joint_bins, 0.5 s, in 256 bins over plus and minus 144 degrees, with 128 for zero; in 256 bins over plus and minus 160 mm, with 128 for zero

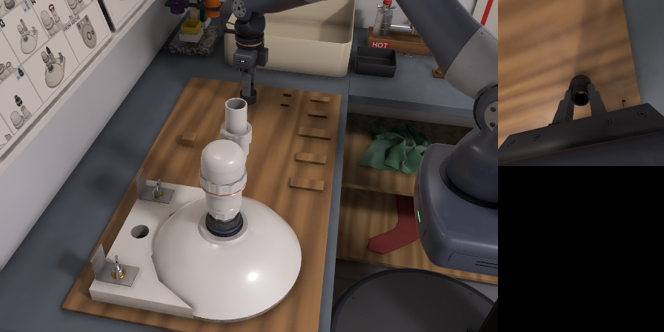R joints 29 64 54 0 62 -24, 582 -291 827, 0 0 -100, -9 -100 0, 26. Torso joints 490. Base. Camera 369 777 1494, 14 -75 -65, -98 -21 2

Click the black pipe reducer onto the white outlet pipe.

122 116 137 128 131 134 43 128 128 128 128
